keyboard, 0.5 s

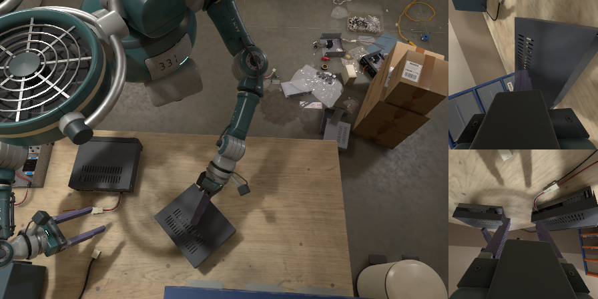R -360 819 163, 53 71 46, -65 0 76, 56. L -89 842 167, -44 58 -68, 31 81 49, 0. Camera 935, -1 91 41, 100 1 0

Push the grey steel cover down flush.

L> a2 f14 s2 i1
